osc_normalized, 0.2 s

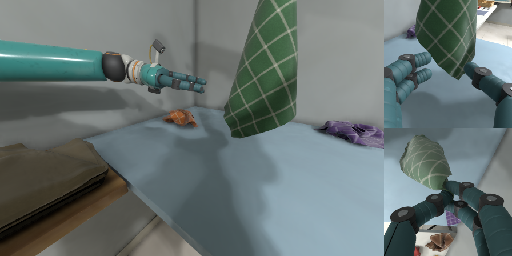R 532 -94 403, 33 -1 -94, 94 -1 33, 0, tips 0 -2 144, 12 5 148, -12 -3 145. L 535 60 148, 0 -98 -20, -100 0 0, 40, tips 0 29 145, 12 -28 146, -12 -28 146. Base. Head 10 22. Camera 193 16 173, 91 16 -38, 17 -98 0

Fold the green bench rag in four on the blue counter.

[0.000, 0.000, 0.000, 0.000, 0.000, 0.000, 1.00, 0.000, 0.000, 0.000, 0.000, 0.000, 0.000, 0.000, 0.000, 0.000, 0.000, 0.000, 0.000, 0.000, 0.000, 0.000, 0.36, 0.000, 0.000, 0.000, 0.000, 0.000, 0.000, 0.000, 0.000, 0.000, 0.000, 0.000, 0.000, 0.000, 0.000]
